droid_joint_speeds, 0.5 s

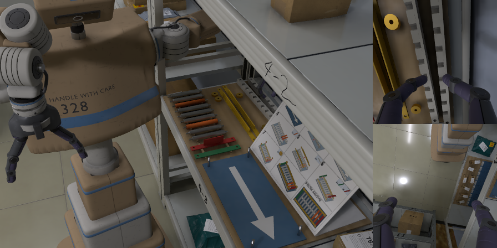R joints 151 9 -124 82 -84 61 58, 367 -179 453, 0 0 -100, 0 100 0, 126, tips 0 -74 146, 0 74 147. L joints 86 114 -116 59 -64 18 -66, -21 741 81, 1 -1 -100, 24 97 -1, 25, tips 0 21 146, 0 -21 146. Torso joints 546. Base. Camera 1018 -201 1046, -68 36 -64, 47 88 0

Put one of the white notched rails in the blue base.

[0.00, 0.00, 0.00, 0.00, 0.00, 0.00, 0.00, 0.00, 0.000, 0.000, 0.000, 0.000, 0.000, 0.000, 0.02, -0.14, -0.20, -0.34, 0.07, 0.24, -0.01, 0.80, 0.000, 0.000, 0.000, 0.000, 0.000, 0.000, 0.000, 0.000, 0.000, 0.000]
